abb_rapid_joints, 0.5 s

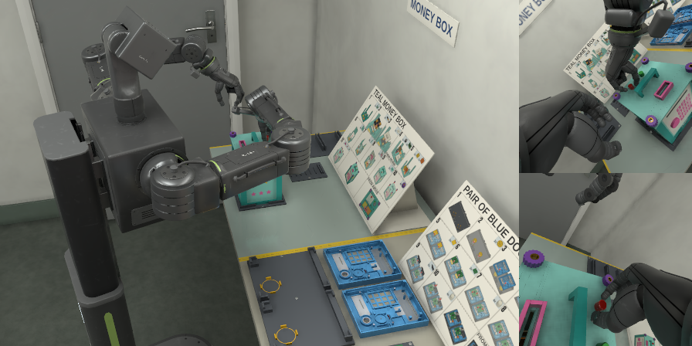R joints 87 -5 -93 78 62 -58 46, 500 209 185, 0 1 -100, 70 71 0, 12, tips 13 22 104, 12 56 105, 6 36 58, -9 34 51, -18 33 47. L joints 118 92 -109 124 91 -60 5, 431 330 264, 0 -1 -100, -88 48 -1, 30, tips 13 -18 104, 20 -60 105, 5 -60 105, -8 -34 56, -18 -33 50. Torso joints 744. Base. Camera -177 -1109 1092, 36 73 -58, 89 -45 -2
T_ROB_R: MoveAbsJ [86.5,-4.5,-93.0,78.0,61.7,-57.9,45.5], vmax, fine, tool0;
T_ROB_R: g_MoveTo 11.7;
T_ROB_R: Set_thumb [12.9,22.1,104.4];
T_ROB_R: Set_index [12.4,56.3,105.2];
T_ROB_R: Set_middle [5.7,36.5,57.9];
T_ROB_R: Set_ring [-8.6,34.5,51.1];
T_ROB_R: Set_little [-18.1,33.3,46.6];
T_ROB_L: MoveAbsJ [117.8,91.7,-109.1,124.0,91.3,-60.3,4.7], vmax, fine, tool0;
T_ROB_L: g_MoveTo 29.7;
T_ROB_L: Set_thumb [13.0,-18.0,104.2];
T_ROB_L: Set_index [20.2,-60.4,105.0];
T_ROB_L: Set_middle [5.3,-60.3,104.9];
T_ROB_L: Set_ring [-8.3,-33.5,55.7];
T_ROB_L: Set_little [-18.0,-32.9,50.2];
Set_torso [744.1];
Set_base [0.0,0.0,0.0];

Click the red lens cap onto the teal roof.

T_ROB_R: MoveAbsJ [88.2,-4.2,-91.4,78.9,63.3,-59.8,44.9], vmax, fine, tool0;
T_ROB_R: g_MoveTo 4.1;
T_ROB_R: Set_thumb [12.7,26.6,104.0];
T_ROB_R: Set_index [13.3,53.5,104.7];
T_ROB_R: Set_middle [5.2,36.6,61.5];
T_ROB_R: Set_ring [-8.6,33.0,55.0];
T_ROB_R: Set_little [-17.3,33.2,49.9];
T_ROB_L: MoveAbsJ [117.8,91.7,-109.1,124.1,91.3,-60.3,4.8], vmax, fine, tool0;
T_ROB_L: Set_thumb [12.9,-18.2,104.2];
T_ROB_L: Set_middle [5.3,-60.9,104.8];
T_ROB_L: Set_ring [-8.3,-34.0,55.4];
T_ROB_L: Set_little [-17.8,-32.9,50.3];
